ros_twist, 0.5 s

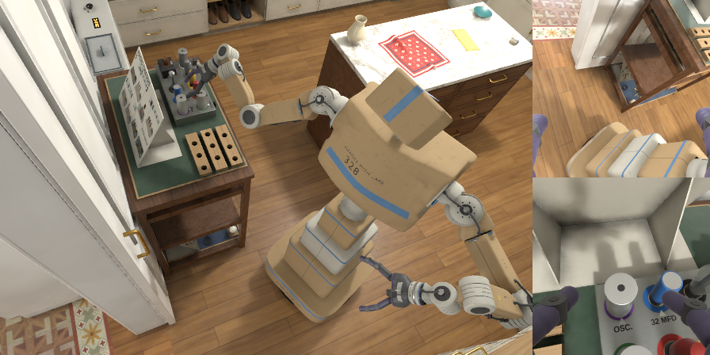R 242 -813 1087, 61 -40 -69, -54 -84 2, 73, tips 0 -46 146, 0 44 146. L 354 220 1148, 26 -69 -67, -61 -66 44, 126, tips 0 75 146, 0 -74 147. Base. Camera 843 177 2224, -41 -33 -85, -73 68 8

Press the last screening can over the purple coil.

right_twist: {linear: {x: -0.056, y: 0.036, z: 0.050}, angular: {x: 0.00, y: 0.00, z: 0.00}}
right_gripper: {position: 0.075}
right_thumb: {thumb_x: 0.000, thumb_y: 0.000, thumb_z: 0.000}
right_index: {index_x: 0.000, index_y: 0.000, index_z: 0.000}
left_twist: {linear: {x: -0.001, y: 0.000, z: 0.000}, angular: {x: 0.00, y: 0.00, z: 0.00}}
left_gripper: {position: 0.126}
left_thumb: {thumb_x: 0.000, thumb_y: 0.000, thumb_z: 0.000}
left_index: {index_x: 0.000, index_y: 0.000, index_z: 0.000}
cmd_vel: {linear: {x: 0.000, y: 0.000}, angular: {z: 0.000}}
